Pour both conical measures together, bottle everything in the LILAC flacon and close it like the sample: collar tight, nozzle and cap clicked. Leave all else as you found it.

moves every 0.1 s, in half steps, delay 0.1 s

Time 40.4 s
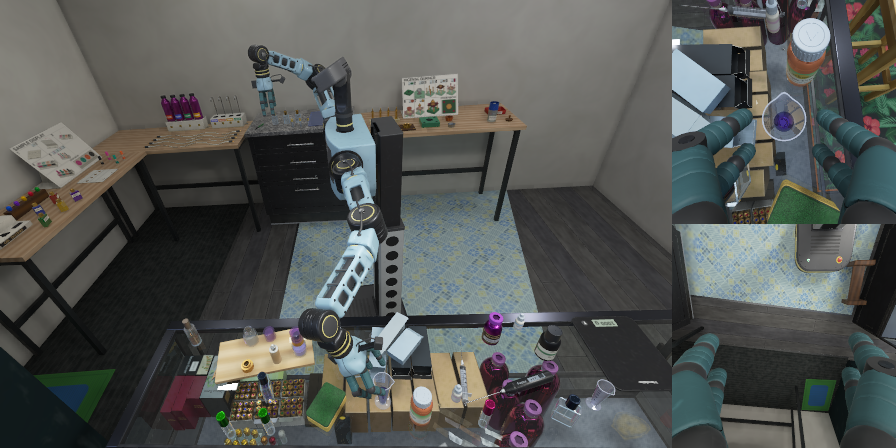C536 R420612630500600500509500400112t519434631i519566631m481566631r481434631e475594669 L509695358550586494488500401056t519536631i519464631m481464631r481536631e512635431

L501544503
L502532501
L504516501
hold
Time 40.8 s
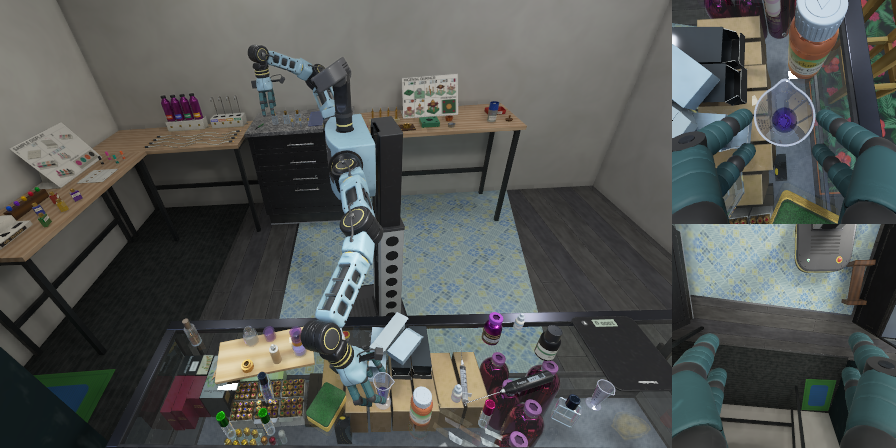C536 R420612630500600500509500400112t519434631i519566631m481566631r481434631e475594669 L509703358550586495488501401056t519536631i519464631m481464631r481536631e508636430

hold
hold
L501498503t500495500i500505500m500505500r500495500
hold
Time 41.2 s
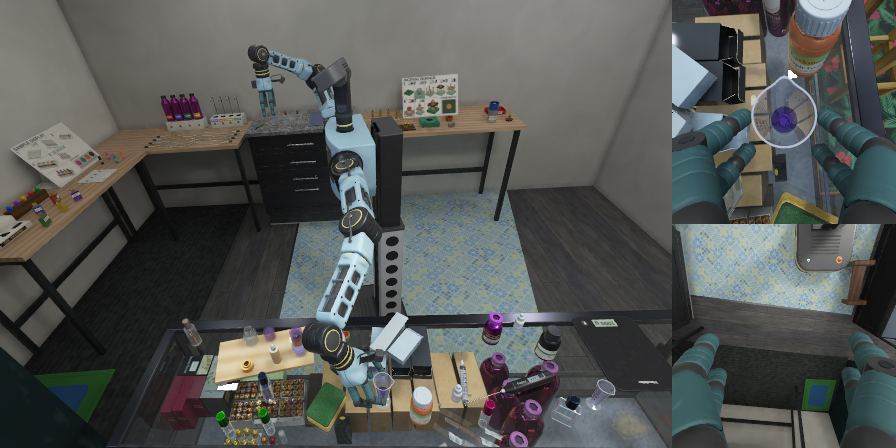C536 R420612630500600500509500400112t519434631i519566631m481566631r481434631e475594669 L509704358550587495488501401056t519536631i519464631m481464631r481536631e508636430

Lt500495500i500505500m500505500r500495500
Lt500495500i500505500m500505500r500495500
Lt500495500i500505500m500505500r500495500
Lt500495500i500505500m500505500r500494500
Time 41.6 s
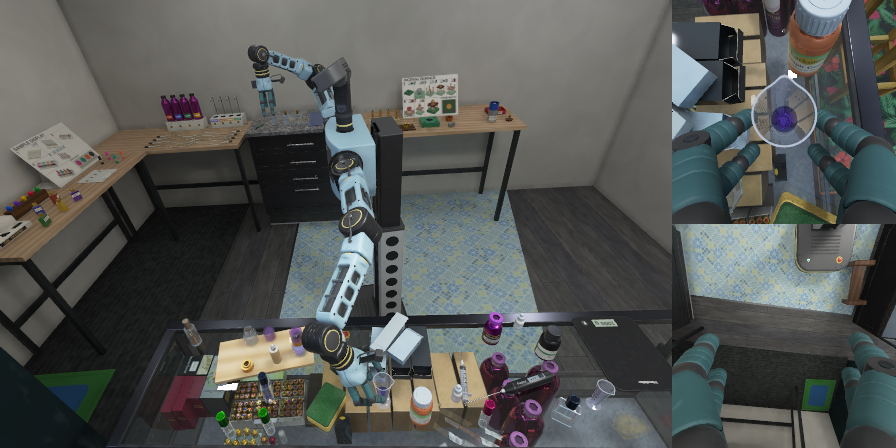C536 R420612630500600500509500400112t519434631i519566631m481566631r481434631e475594669 L509704358550587495488501401045t519530631i519469631m481469631r481531631e508636430

Lt500495500i500506500m500505500r500494500
Lt500495500i500506500m500506500r500494500
Lt500500499i500501500m500506500r500494500
Lt500501500m500506500r500494500
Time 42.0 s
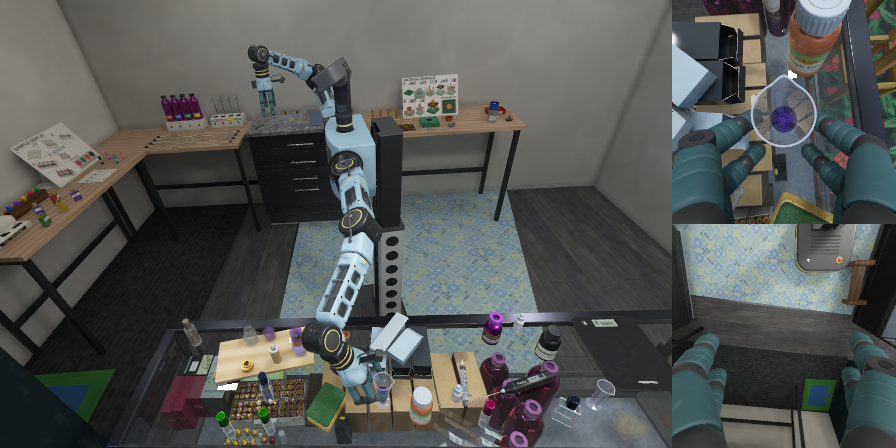C536 R420612630500600500509500400112t519434631i519566631m481566631r481434631e475594669 L509704358550587495488501401036t519525631i519474632m481475631r481524631e508636430

Lm500506500r500494500
Lm500506500r500494500
Lm500506500r500494500
Lm500506500r500494500
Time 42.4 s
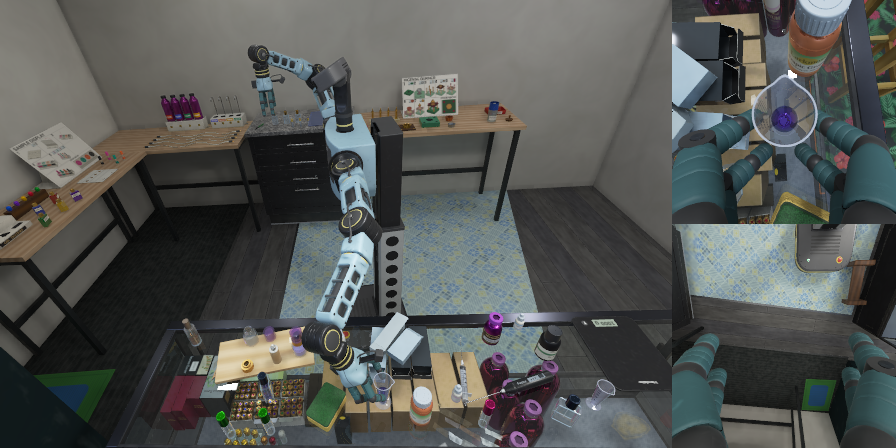C536 R420612630500600500509500400112t519434631i519566631m481566631r481434631e475594669 L509704358550587495488501401037t519527631i519474632m481482631r481518631e508636430

Lm500506500r500494500
Lm500506500r500494500
Lm500506500r500494500
Lm500506500r500494500
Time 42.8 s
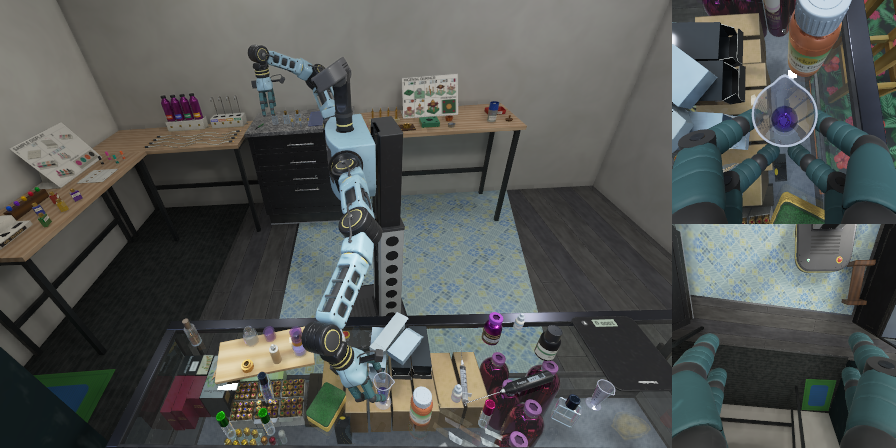C536 R420612630500600500509500400112t519434631i519566631m481566631r481434631e475594669 L509704358550587495488501401037t519527631i519474632m481489631r481511632e508636430

Lt500498499i500503499m500502499r500498499
Lt500493498i500511497m500507496r500492496
Lt500490497i500516495m500513493r500487493
Lt500493498i500512496m500509495r500491495
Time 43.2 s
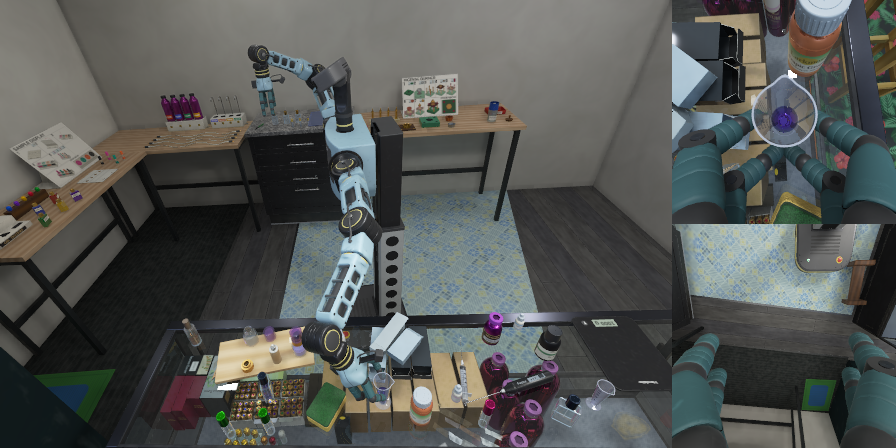C536 R420612630500600500509500400112t519434631i519566631m481566631r481434631e475594669 L509704358550587495488501401035t519526631i519475631m481493631r481506631e508636430

L501490503t500493499i500512497m500509496r500491496
L501478503t500492499i500512497
L499458504499500502500r500490495
L493440506t500492498i500513497m500510495
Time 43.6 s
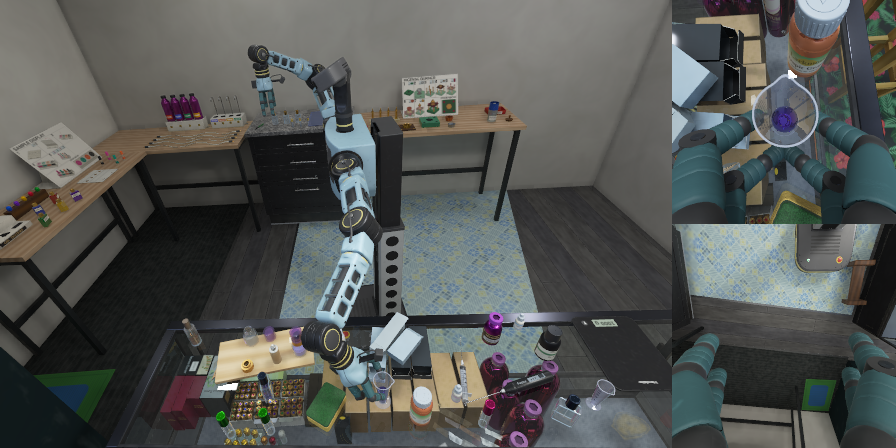C536 R420612630500600500509500400112t519434631i519566631m481566631r481434631e475594669 L509703358550587495488501401034t519525631i519476631m481494630r481506630e508636430

L482424514500500506500t500491497i500515496m500511494r500489494
L463414522501500513500t500490497i500517495m500513493r500487493
L443412531502498518500t500489497i500519494m500515492r500485492
L425418537503498525500t500488497i500521493m500516492r500483491
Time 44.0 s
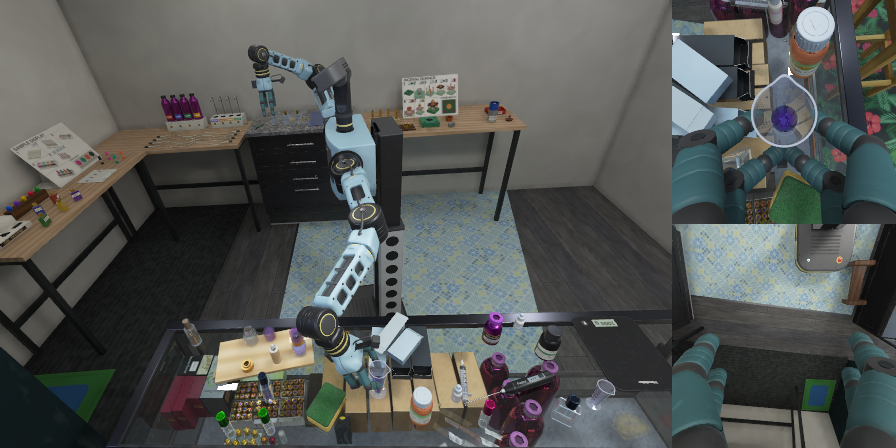C536 R420612630500600500509500400112t519434631i519566631m481566631r481434631e475594669 L505691360546589495488500401033t519525630i519475631m481494630r481505630e514634431

L414428544504498529500m500516491
L406438547504498534500
L403448550506496535500
L400456551505496536500
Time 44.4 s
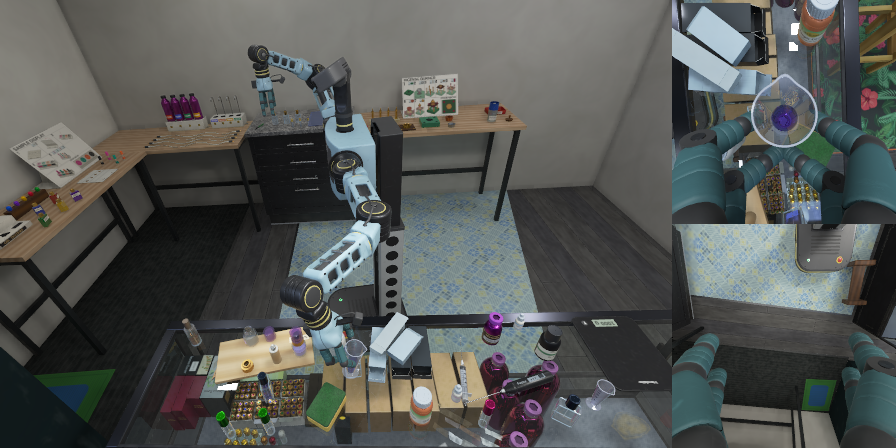C536 R420612630500600500509500400112t519434631i519566631m481566631r481434631e475594669 L490678367531595496489500401033t519525631i519476631m481494630r481505630e517632432

L396464551506496535500e493508497
L393470553505496532500
L391476554504496527500
L391482554502494522500
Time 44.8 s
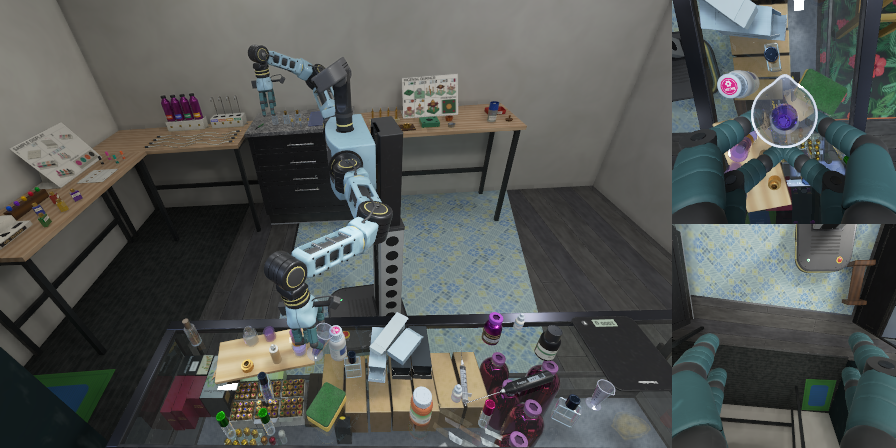C536 R420612630500600500509500400112t519434631i519566631m481566631r481434631e475594669 L472672375511599499492500400033t519525631i519476631m481494630r481505630e516633431

L390490556502494516500
L390496556
L388502555500496504500
L389506553501496503500
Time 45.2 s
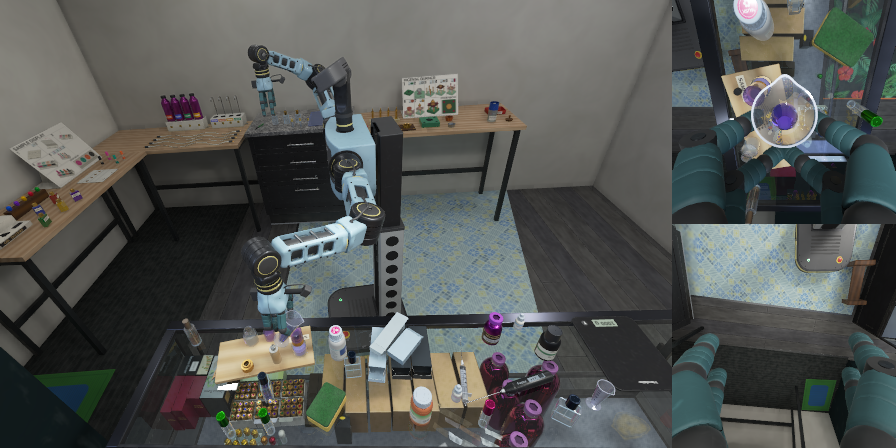C536 R420612630500600500509500400112t519434631i519566631m481566631r481434631e475594669 L452670384501600500495500400033t519525631i519476631m481494630r481505630e510632430

L391512554501496503500t500492498i500515496m500511495r500489495
L393520554499496502500t500490498i500517495m500513494r500487494
L395528553499496502500t500494499i500511497m500507497r500493496
L396534551t500493498i500513496m500509495r500491495
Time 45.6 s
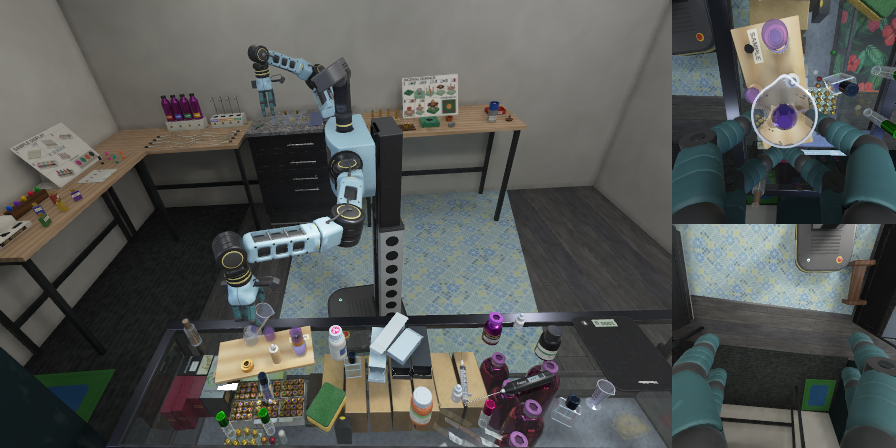C536 R420612630500600500509500400112t519434631i519566631m481566631r481434631e475594669 L432672393500600500497500400033t519525631i519476631m481494630r481505630e497633430

Re500500500 L402544547t500491498i500515496m500511495r500489495e422502517
L410556544499498502500t500490497i500517495m500513493r500487493
L428560536499498502500t500488497i500519494m500515492r500485492
L449564525t500487496i500521493m500516491r500483491
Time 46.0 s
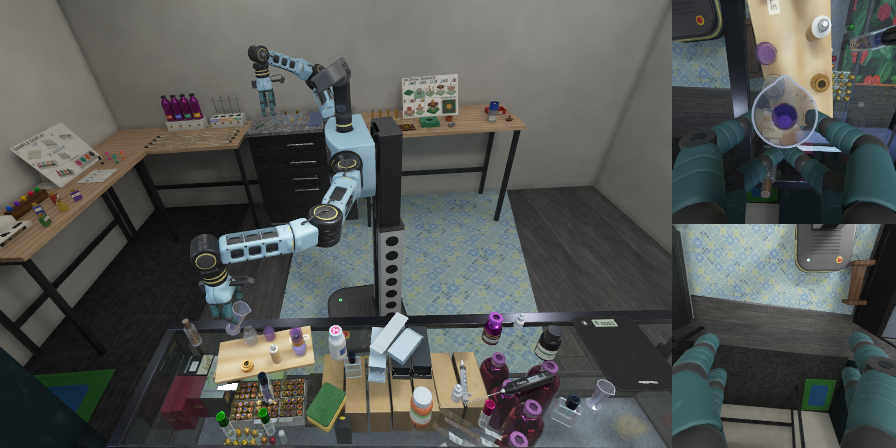C536 R420612630500600500509500400112t519434631i519566631m481566631r481434631e475594669 L414680402500600501499501400033t519525631i519476631m481494630r481506630e483633433

L472556517
L488544508
L497528503
Lt500490497i500518494m500513493r500486493
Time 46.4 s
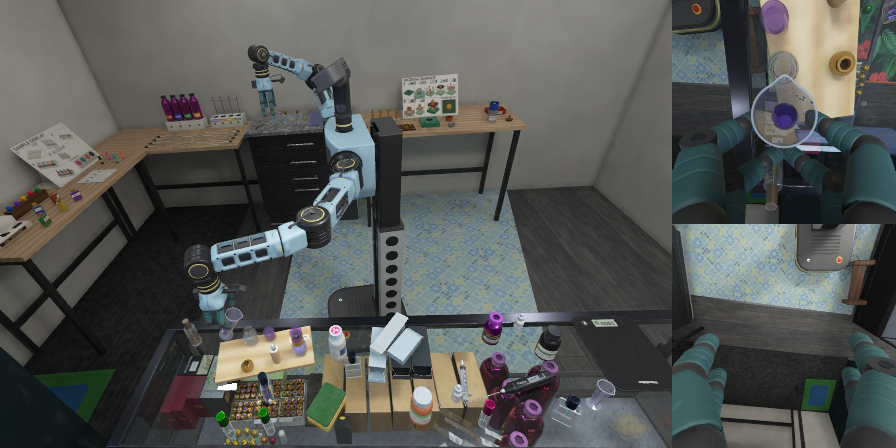C536 R420612630500600500509500400112t519434631i519566631m481566631r481434631e475594669 L406691405500600501500501400032t519524630i519476631m481494630r481505630e477636435

Lt500494499i500512497m500508497r500492497
Lt500495499i500509497m500506497r500494497
hold
Li500509498
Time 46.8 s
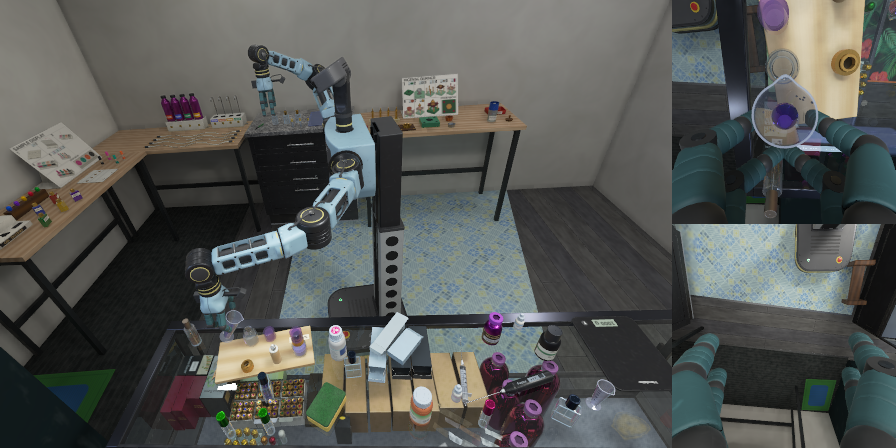C536 R420612630500600500509500400112t519434631i519566631m481566631r481434631e475594669 L406693405500600500500500400033t519525631i519476631m481494630r481506630e477636435

L504498501499498502500i500510498
L503496503500498506500
L503496503500500511500
L502496501500500517500
